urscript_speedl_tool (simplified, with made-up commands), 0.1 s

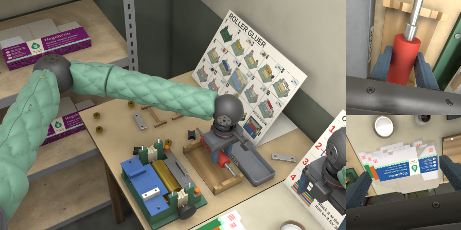R 335 800 476, 0 100 0, 49 0 -87, 110. L 160 1020 788, 1 100 0, -87 1 -49, 35. Base. Camera 1103, 1 73 69, 100 -1 0

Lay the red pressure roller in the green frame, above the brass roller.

right: speedl(in_tool([0.000, 0.000, 0.000, 0.00, 0.00, 0.00]), a=5)
right: rq_move(0)
left: speedl(in_tool([-0.003, 0.201, -0.142, 0.00, 0.00, 0.00]), a=5)
left: rq_move(254)
set_base([0.000, 0.000, 0.00])
